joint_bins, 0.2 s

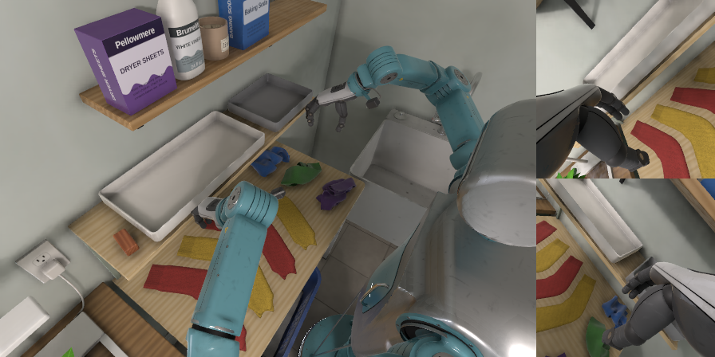R joints 110 59 -76 117 -96 84 -136, 455 -228 1260, 0 0 -100, 97 25 0, 67, tips 15 7 124, 21 88 126, 4 90 125. L joints 104 50 -80 116 69 -88 66, 489 199 1203, 0 0 -100, -100 -2 0, 67, tips 15 -7 125, 21 -88 126, 4 -90 125. Torso joints 391. Base. Camera 205 432 1787, 37 -55 -75, -81 -58 3

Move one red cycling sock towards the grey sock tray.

117 132 125 137 120 116 128 148 128 126 128 128 130 128 128 128 128 114 137 123 135 114 139 130 144 128 129 128 128 126 128 128 128 128 128 128 128 128
